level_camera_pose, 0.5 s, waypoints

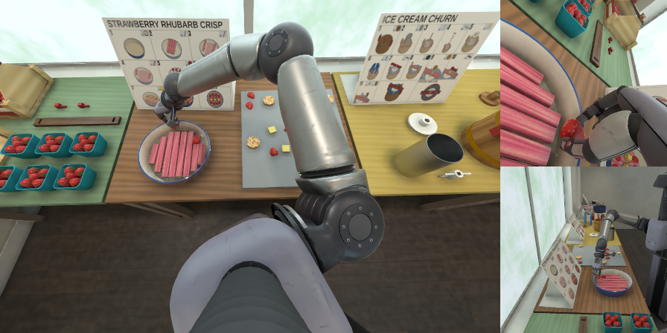R -284 500 382, 1 100 0, -95 1 31, 13, tips 14 21 105, 13 57 105, 6 37 57, -8 35 50. Base. Head -26 67. Camera 579, 0 92 39, 100 0 0
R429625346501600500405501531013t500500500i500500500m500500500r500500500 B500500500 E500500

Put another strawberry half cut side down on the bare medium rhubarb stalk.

R415625334500600500400500499000t501508499i501494499 E500499
